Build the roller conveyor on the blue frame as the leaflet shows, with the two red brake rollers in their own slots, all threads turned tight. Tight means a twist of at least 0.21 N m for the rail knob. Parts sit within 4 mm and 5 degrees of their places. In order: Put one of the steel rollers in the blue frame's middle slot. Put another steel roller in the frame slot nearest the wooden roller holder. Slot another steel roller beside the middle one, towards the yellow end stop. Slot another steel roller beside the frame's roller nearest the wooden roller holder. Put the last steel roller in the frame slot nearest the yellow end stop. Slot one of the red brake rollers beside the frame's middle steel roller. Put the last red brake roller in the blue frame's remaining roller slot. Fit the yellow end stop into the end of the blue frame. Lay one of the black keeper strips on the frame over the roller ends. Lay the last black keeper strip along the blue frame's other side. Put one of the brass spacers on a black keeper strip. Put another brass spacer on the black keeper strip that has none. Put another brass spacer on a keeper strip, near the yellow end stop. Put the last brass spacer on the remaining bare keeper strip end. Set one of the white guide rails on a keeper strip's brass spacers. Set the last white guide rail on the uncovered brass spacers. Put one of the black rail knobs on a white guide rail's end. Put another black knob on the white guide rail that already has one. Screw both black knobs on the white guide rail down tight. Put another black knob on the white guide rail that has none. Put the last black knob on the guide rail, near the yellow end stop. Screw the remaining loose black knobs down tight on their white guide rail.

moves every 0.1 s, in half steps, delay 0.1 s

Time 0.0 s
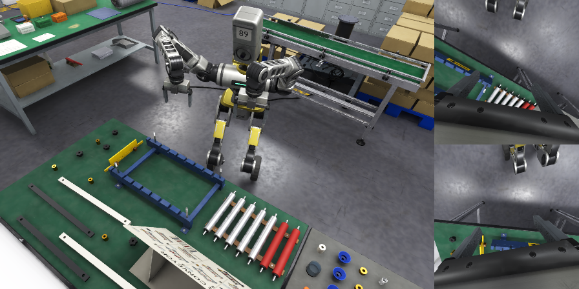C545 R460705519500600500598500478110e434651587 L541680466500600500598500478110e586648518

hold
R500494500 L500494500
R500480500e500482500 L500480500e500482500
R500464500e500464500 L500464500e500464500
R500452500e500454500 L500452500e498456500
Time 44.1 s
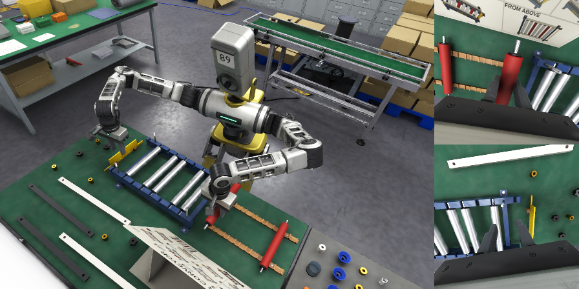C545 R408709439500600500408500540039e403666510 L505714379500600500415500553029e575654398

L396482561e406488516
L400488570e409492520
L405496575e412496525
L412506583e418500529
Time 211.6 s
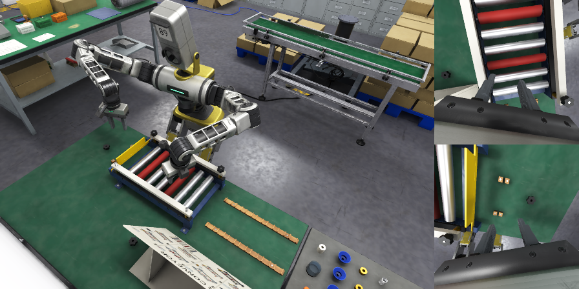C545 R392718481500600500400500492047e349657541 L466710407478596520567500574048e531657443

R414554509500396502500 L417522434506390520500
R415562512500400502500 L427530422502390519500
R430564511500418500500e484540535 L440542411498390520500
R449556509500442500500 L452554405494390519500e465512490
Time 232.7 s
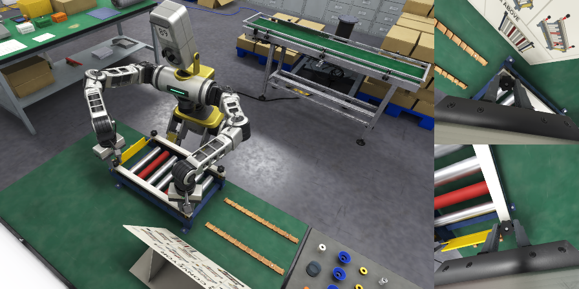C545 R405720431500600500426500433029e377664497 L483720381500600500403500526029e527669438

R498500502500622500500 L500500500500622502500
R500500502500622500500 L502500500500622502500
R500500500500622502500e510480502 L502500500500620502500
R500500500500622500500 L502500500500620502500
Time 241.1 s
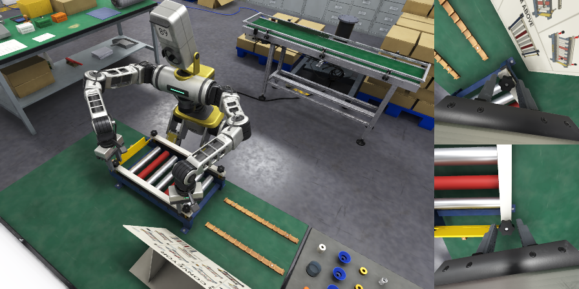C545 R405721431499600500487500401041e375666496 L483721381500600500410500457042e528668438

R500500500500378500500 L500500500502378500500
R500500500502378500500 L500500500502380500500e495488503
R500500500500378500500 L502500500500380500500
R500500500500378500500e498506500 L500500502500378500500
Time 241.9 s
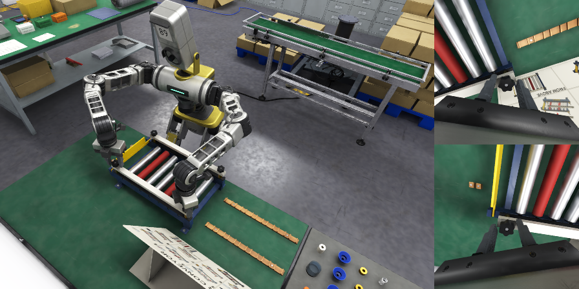C545 R405721431500600499600500491041e374670496 L484721381499600500548501412042e527665439

hold
L500500500
R500500500500508500460 L500500500500508500460
R500500500500546500460 L500500500500548500460
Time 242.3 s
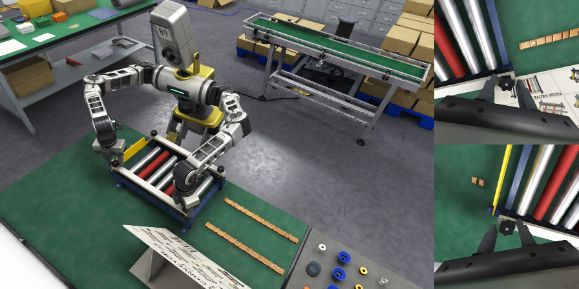C545 R405721431500600500600500494040e374670496 L483721381499600500550501413037e527665439

R500500500500590500460 L500500500500592500463
R498500500500612500500e504486501 L502500500500616500500
R498500500500614500500 L502500500498620500500
R498500500500614500500 L502500500498620500500
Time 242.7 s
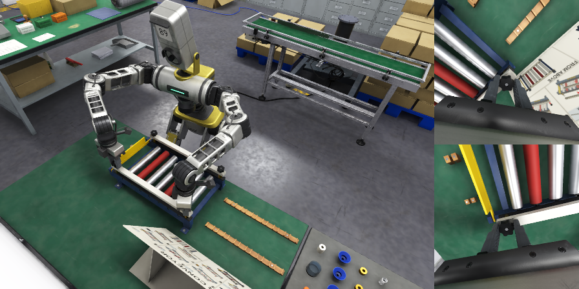C545 R405721431500600500570500429029e375668496 L483721381500600501476501403029e527667439

R498500500500616500500 L500500500500618500500
R498500500500616500500 L500500500500618500500
R498500500500614500500 L502500500500620502500
R498500500500614500500e506486501 L502500500500620502500e504500499
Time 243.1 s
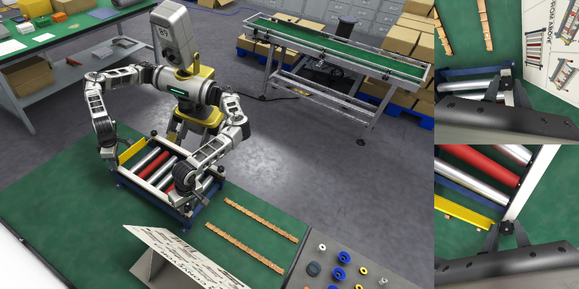C545 R405721431500600500493500400029e375667496 L483721381500600501410501456029e527668438

R498500502500614500500 L502500500500620502500
R498500502500616500500 L500500500500620502500
R498500502500616500500 L500500500500618502500
R498500502500614500500 L502500500500618502500
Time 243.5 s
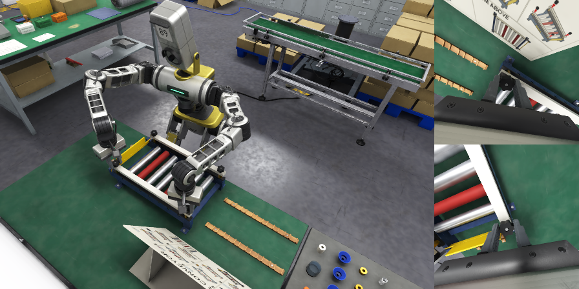C545 R405721431500600500421500439029e376664497 L483721381501600500409501542029e527669438

R500500502500614500500 L502500500500620502500
R500500502500616500500e508480502 L502500500500620502500
R500500502500616500500 L500500500500618502500
R500500502500614500500 L500500500500618500500
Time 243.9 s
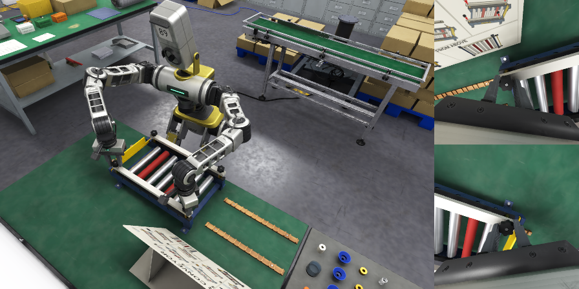C545 R405721431500600500402500519029e378661497 L483721381500600500474500597029e528670438

R500500502500614500500 L500500500500620500500
R500500502500614500500 L500500500500620500500e502496502
R500500502500614500500 L502500500500620500500
R500500500500614500500 L500500500500620500500
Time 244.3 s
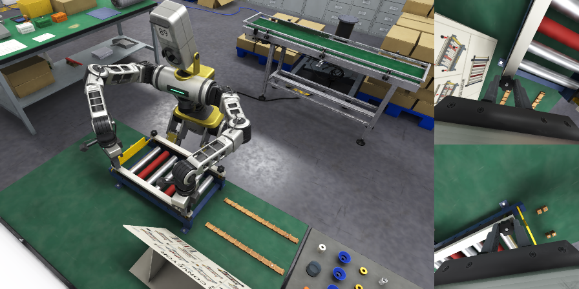C545 R405721431500600500449500586029e379658498 L483721381500600500558500581029e528671438

R500500500500614500500 L500500500500620500500
R500500500500614500500 L500500500500620500500
R500500500500616500500e516478504 L500500500500620500500
R500500500500616500500 L500500500500622500500
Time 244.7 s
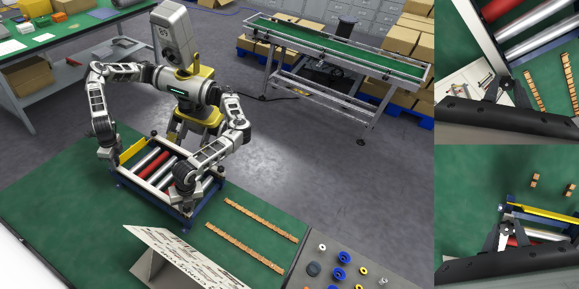C545 R405721431500600500530500595029e381654498 L483721381500600500600500509029e528672438

R500500500500604500512 L500500500500614500513
R500500500500552500500 L500500500500560500500
R500500500500494500500 L500500500500498500500
R500500500500464500500 L500500500500468500500
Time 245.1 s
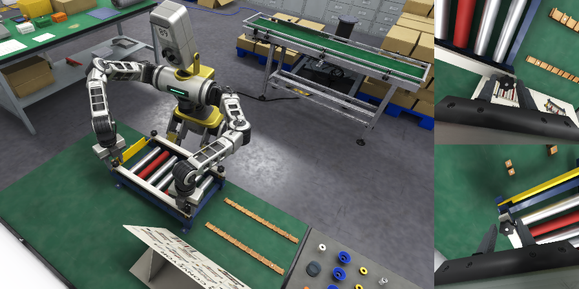C545 R405721431500600500565500576041e383652498 L483721381500600500594500467042e528673437

R500500500500460500500 L500500500500460500500
R500500500500460500500 L500500500500460500500
R500500500500454500500 L500500500500454500500
R500500500500426500500 L500500500500428500500
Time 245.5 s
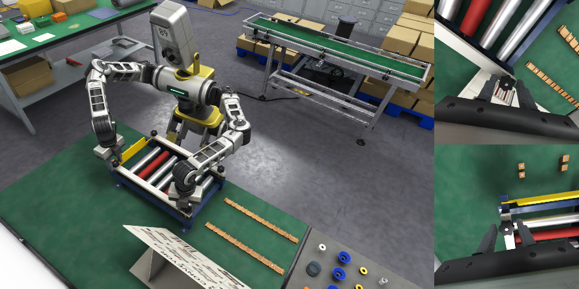C545 R405721431500600500538500592041e381654498 L483721381500600500600500497042e528673437

R500500500500398500500 L500500500500398500500e502490502
R500502500500384500500 L500500500500382500500
R500500500500394500460 L500500500500394500460
R500500500500472500460 L500500500500472500460
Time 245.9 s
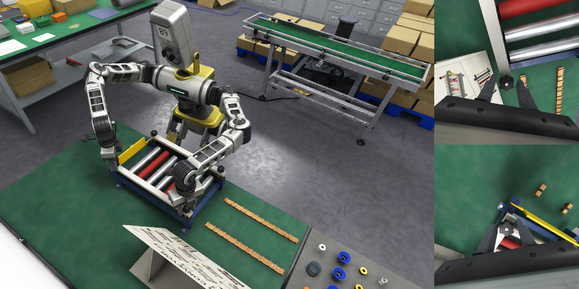C545 R405721431500600500463500593030e379658498 L483721381500600500574500567034e528671438

R500500500500556500470 L500500500500556500466
R500500500500598500500 L500500500500600500500
R500500500500600500500 L500500502500602500500
R500500500500566500500 L500500502500566500500
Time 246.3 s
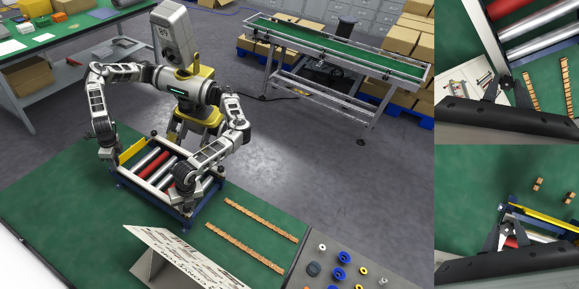C545 R405721431500600500507500600030e380656498 L483721381500600500596500529031e528672438

L500500500500528500500
R500500500500508500500
hold
hold
hold
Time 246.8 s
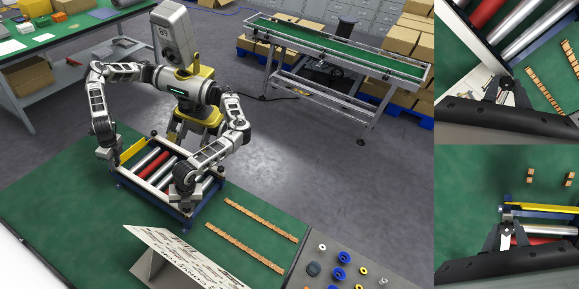C545 R405721431500600500525500597029e380655498 L483721381500600500600500509029e528672437

R500500500500534500500e510488500 L500500500500532500500
R500500500500564500500 L500500500500562502500
R500500500500578500500 L500500500500578502500
R500500500500574500500 L502500500500574500500
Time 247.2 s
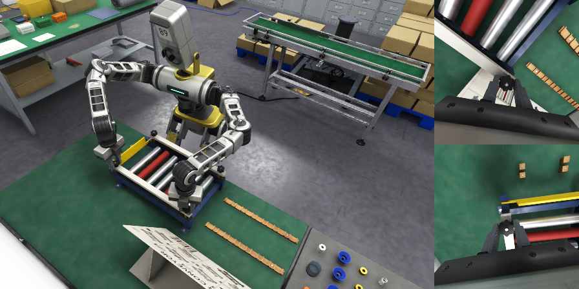C545 R405721431500600500551500586030e382653498 L483721381499600500598501482031e528673437

R500498500500548500500 L502500500500548500500
R500498500500520500500
hold
hold
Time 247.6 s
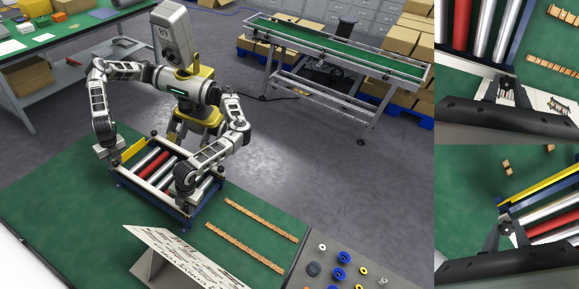C545 R405721431500600500573500569029e383652498 L483721381499600500590501456029e529673437

R500500500500502500518 L500500500500502500519
hold
hold
R500500500 L500500500500502500500
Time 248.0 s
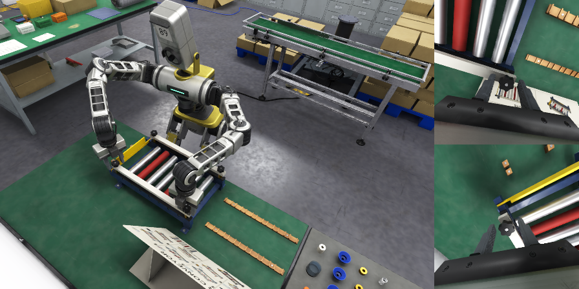C545 R405721431500600500573500568047e383652498 L483721381499600500590501456048e529673437

R498478502500494500500 L503478503500496500500
R495440505500484500500 L506442508500484500500
R487414513500464500500 L513414517500464500500e508454512
R476408525500442500500 L521406527500442500500
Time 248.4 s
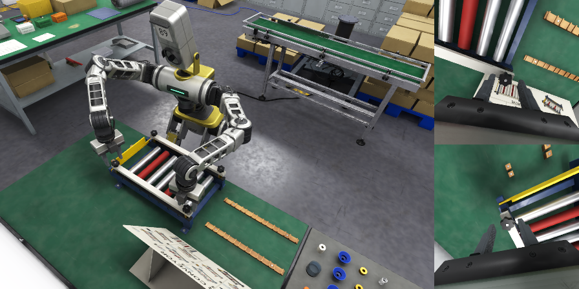C545 R403710432500600500563500577047e382648501 L485711383499600500595501468048e529668439

R461418536500428500500 L532416540500426500500
R451430546500422500500 L541432552500422500500
R447458552502432500500 L546458558502432500500
R448492550502450500500 L546492558502450500500
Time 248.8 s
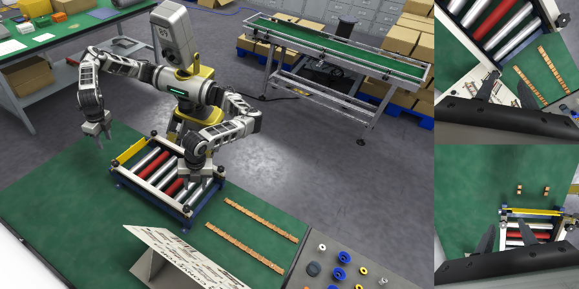C545 R394696441500600500516500599047e374644511 L493696393499600499598501520048e541662444

R461512538500470500500 L535512543502470498500
R481510518500488500500 L516510520
hold
L500502500500500500500
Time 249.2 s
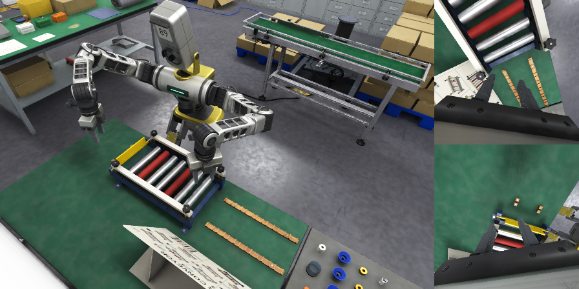C545 R389697446500600500502500600047e368645516 L498697399500600500594500533048e548663446

hold
hold
hold
hold
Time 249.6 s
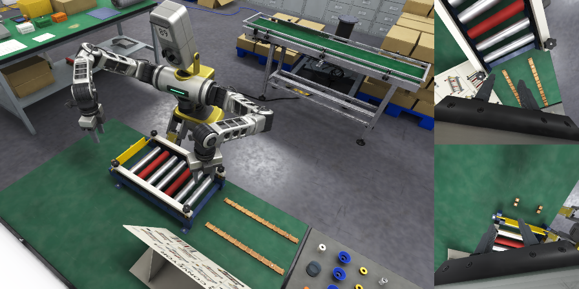C545 R389697446500600500502500600047e368645516 L498697399500600500594500533048e548663446

hold
hold
hold
hold
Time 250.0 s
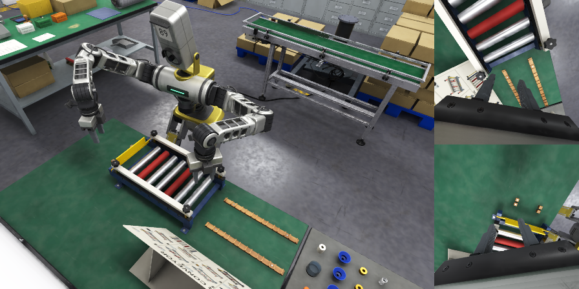C545 R389697446500600500502500600047e368645516 L498698399500600500594500533048e548663446

hold
hold
hold
hold
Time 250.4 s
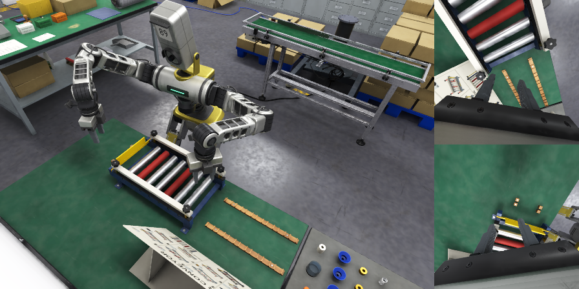C545 R389697446500600500502500600047e368645516 L498698399500600500594500533048e548663446

done
